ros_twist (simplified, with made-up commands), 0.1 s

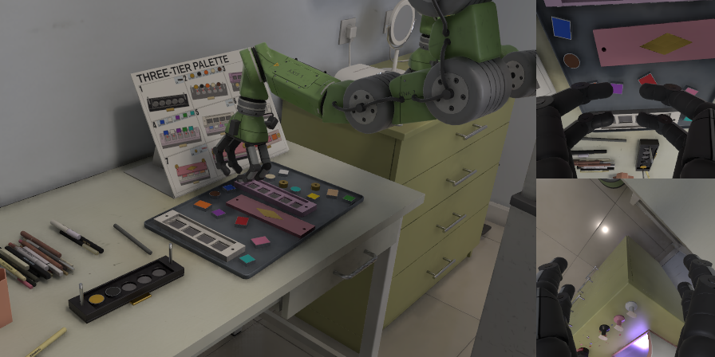R 436 -259 183, 0 0 -100, 60 80 0, 126, tips 18 -74 147, 18 74 147, -18 74 147, -18 -74 147. L 478 281 91, -3 17 -98, -99 -14 0, 26, tips 18 21 130, 18 -21 130, -18 -21 131, -18 21 131. Base. Camera -502 1012 695, 69 -57 -44, -61 -79 6

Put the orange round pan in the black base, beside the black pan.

right_twist: {linear: {x: 0.000, y: 0.000, z: 0.000}, angular: {x: 0.00, y: 0.00, z: 0.00}}
right_gripper: {position: 0.126}
right_thumb: {thumb_x: 0.000, thumb_y: 0.000, thumb_z: 0.000}
right_index: {index_x: 0.000, index_y: 0.000, index_z: 0.000}
right_middle: {middle_x: 0.000, middle_y: 0.000, middle_z: 0.000}
right_ring: {ring_x: 0.000, ring_y: 0.000, ring_z: 0.000}
left_twist: {linear: {x: 0.080, y: -0.222, z: -0.004}, angular: {x: -0.05, y: -0.02, z: 0.01}}
left_gripper: {position: 0.025}
left_thumb: {thumb_x: 0.000, thumb_y: 0.000, thumb_z: 0.000}
left_index: {index_x: 0.000, index_y: 0.000, index_z: 0.000}
left_middle: {middle_x: 0.000, middle_y: 0.000, middle_z: 0.000}
left_ring: {ring_x: 0.000, ring_y: 0.000, ring_z: 0.000}
cmd_vel: {linear: {x: 0.000, y: 0.000}, angular: {z: 0.00}}
